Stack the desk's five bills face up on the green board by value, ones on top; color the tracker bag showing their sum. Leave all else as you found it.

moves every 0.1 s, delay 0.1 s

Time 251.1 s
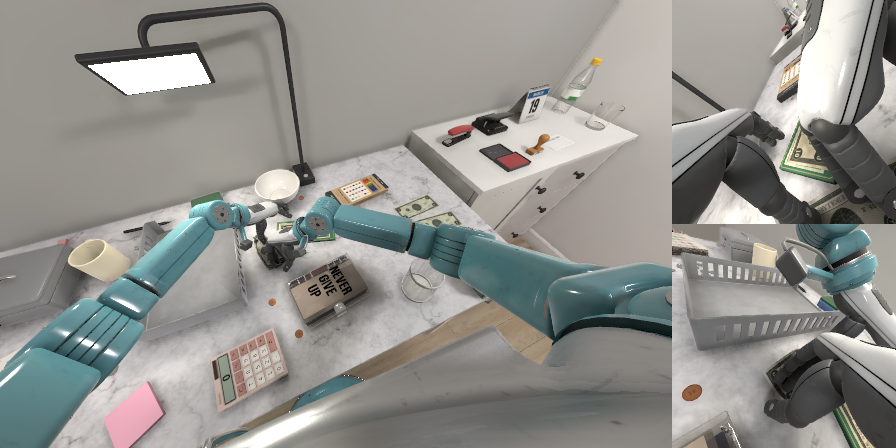C551 R464642328485593466413504550023t515528624i521566626m504565625e560590308 L456642359510599514443517420096t516508623i522395625m504394625e422583267 E480552

hold
Rm501502500 Lt500499500
Rm501502501
Rm500502501
hold
Rm500503501
Rm500503501
hold
hold
hold
Rm499503502
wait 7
Rm500504501
hold
hold
hold
hold
hold
hold
Rm499504502
hold
hold
Rm500504502
hold
hold
hold
hold
hold
R500503500
hold
R500504500
hold
hold
Rm500506502
hold
L500499501
Rm499506502 L500492501
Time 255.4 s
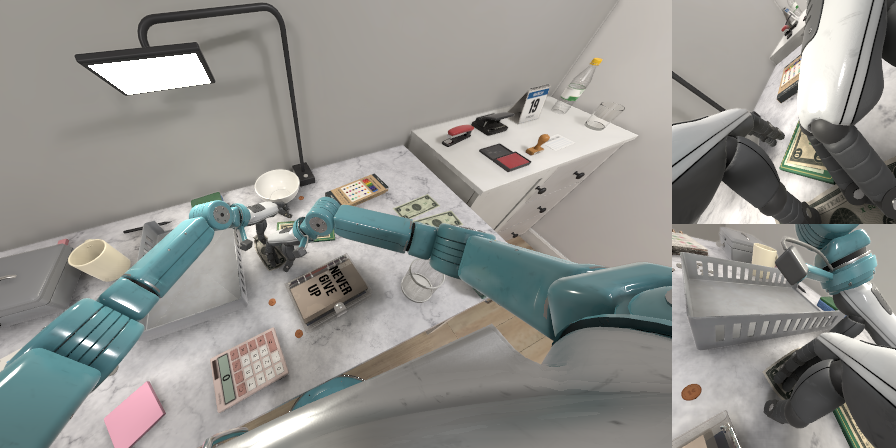C551 R464642328485593466413504550023t515528624i521566626m504565625e560590308 L456642359510599514443517420096t516507623i522395625m504394625e422583267 E480552

L499484500t499492503i500503501m500503500
Rm499507502 L497482499500498500500t499486502i500509501m500509500e486494498
L497484497499497500500t499485501i500512500m500513500
L496489496498497501500t500491499i500511499m500513500
Rm499507503 L495494495497496501500t500493499i500509499m500512500
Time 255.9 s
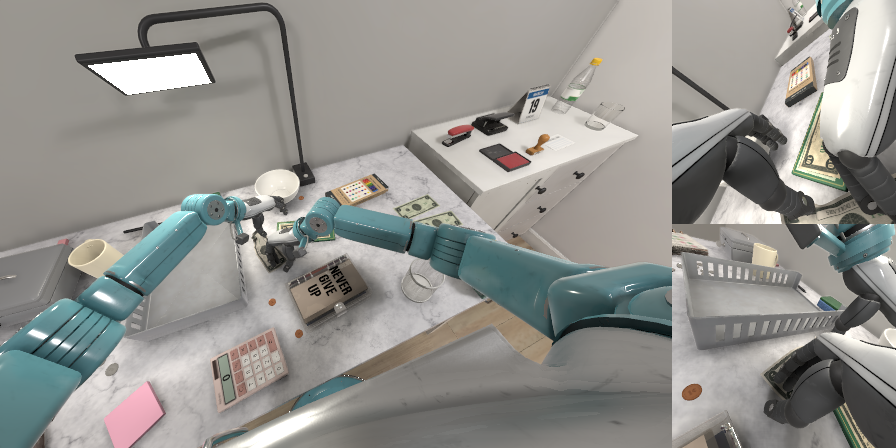C551 R464642328485593466413504550024t515528624i521566626m504566625e560590308 L455634359509599513445516418072t515493625i521407626m504404625e417581266 E480552

L494497495497495501500t500491499i500512500m500512500
L494499495497495501500t500488500i500514500m500512500
L494499495497495502500t500489500i500513500m500512500
L494499495497495502500t500491500i500512500m500512500
Rm500507503 L494498494497495501500t500492500i500511500m500512500
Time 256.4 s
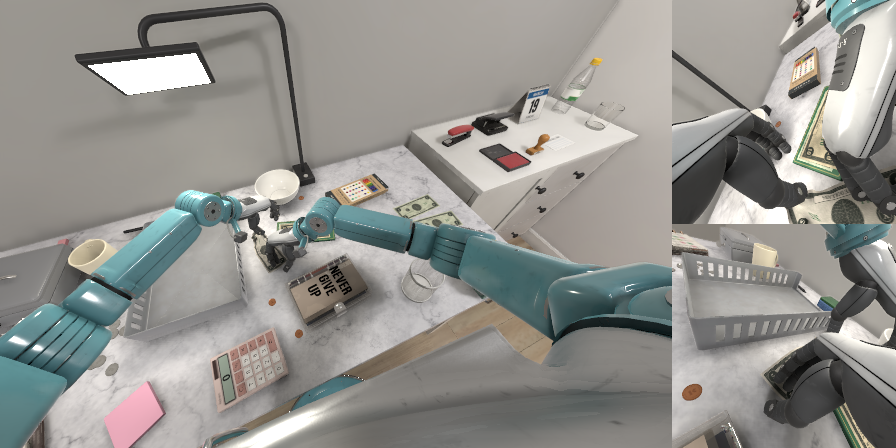C551 R464642328485593466413504550024t515528624i521566626m504566625e560590308 L452633356505599509452510413040t515479624i521425625m504423625e413580264 E480552

L494498494497495501500t500491500i500510500m500512500
L494498495497495501500t501493498i499505499m500502499
Rm500508503 L494499495497495502500t500501500i500501500m500501500
R500503500 L494499494497495502500t500499500i500501500m500503500
L494499494497495501500t501488497i500508498m500506499
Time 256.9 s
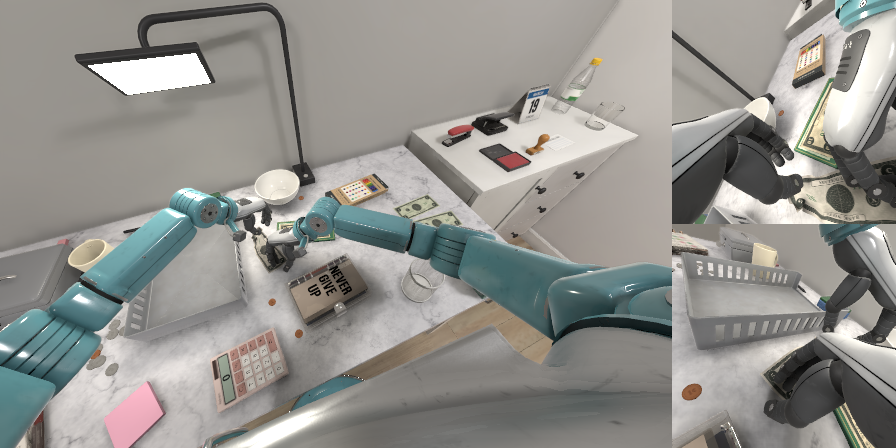C551 R464642328485593466413504550024t515528624i521566626m504566625e560590308 L449631352502600504461504408022t515471624i521435625m504433625e410580262 E480552

Rm499508504 L494500494497495501500t500500501i500501500m500501500
L495501494498496501500t500497500i500501500m500501500
L496501493498497501500t501487496i499508498m500505499
L496501494t500497499i500501500m500501500
Rm499509503 L497501495499499500500t499505501i500497501
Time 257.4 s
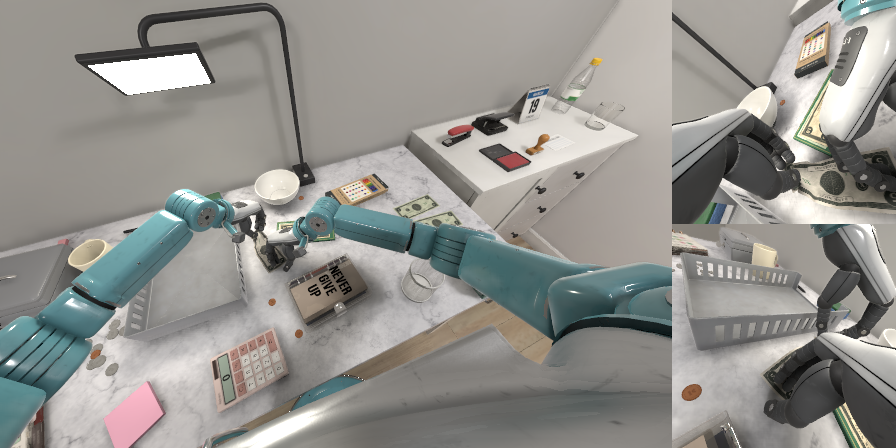C551 R464642328485593466413504550024t515528624i521566626m504566626e560590308 L446631348500600500468500405004t516460622i520443623m504440624e408580260 E480552

L498502496499499500500m500497501
L498502496
L498502496t500503501
L498503496500499500500
Rm499510502 L499503496
